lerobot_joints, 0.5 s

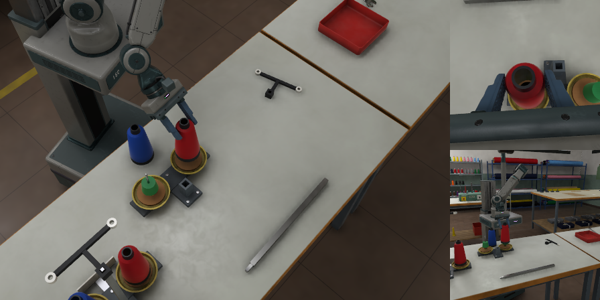R joints -32 41 -73 138 116 50 65, 493 -188 192, 65 -13 -75, -19 -98 0, 52. Torso joints 537. Base. Camera 911 -770 1264, -23 46 -86, 89 46 0
{"j1.pos": -31.5, "j2.pos": 40.8, "j3.pos": -72.9, "j4.pos": 138.0, "j5.pos": 116.1, "j6.pos": 50.2, "j7.pos": 65.2, "grip.pos": 47, "t1.pos": 536.6, "forward.pos": 0.0, "left.pos": 0.0, "turn_left.pos": 0.0}

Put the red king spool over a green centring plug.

{"j1.pos": -27.5, "j2.pos": 47.1, "j3.pos": -67.9, "j4.pos": 138.6, "j5.pos": 123.7, "j6.pos": 54.9, "j7.pos": 60.8, "grip.pos": 38, "t1.pos": 537.1, "forward.pos": 0.0, "left.pos": 0.0, "turn_left.pos": 0.0}
